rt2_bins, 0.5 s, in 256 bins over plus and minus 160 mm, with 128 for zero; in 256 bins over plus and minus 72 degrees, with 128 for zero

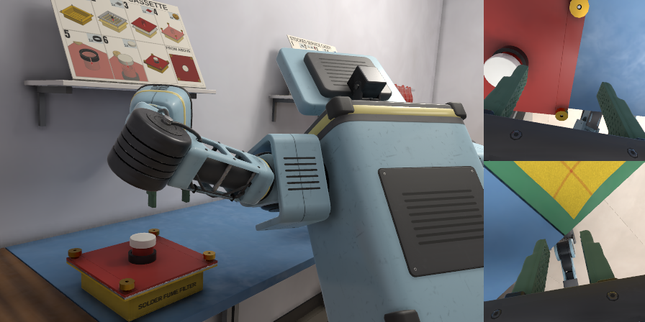R 397 -199 91, 0 -1 -100, -9 -100 1, 35. L 225 455 182, 0 1 -100, 38 -93 -1, 78. Base. Camera -659 612 410, 93 -34 -15, -34 -94 4

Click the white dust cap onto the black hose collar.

0 128 128 128 128 128 128 173 167 88 133 128 128 120 74 128 128 128
